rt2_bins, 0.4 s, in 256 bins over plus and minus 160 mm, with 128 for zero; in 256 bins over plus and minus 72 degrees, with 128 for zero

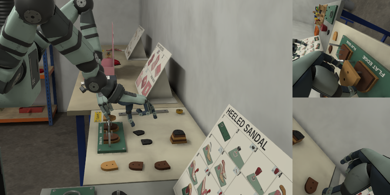R 508 -232 164, 32 -1 -95, 95 -1 32, 43, tips 13 1 104, 12 78 105, 5 36 62, -8 34 55. L 395 46 72, 34 -2 -94, 1 100 -2, 30, tips 12 -10 104, 13 -67 105, 5 -38 53, -8 -36 47. Base. Camera 392 -1196 553, 12 94 -31, 99 -13 1

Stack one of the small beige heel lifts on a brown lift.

0 128 128 128 128 128 128 117 128 128 128 128 128 128 128 128 128 128 128 128 129 128 120 129 128 128 210 128 128 128 128 128 128 128 128 128 128 128 128 128 128 128
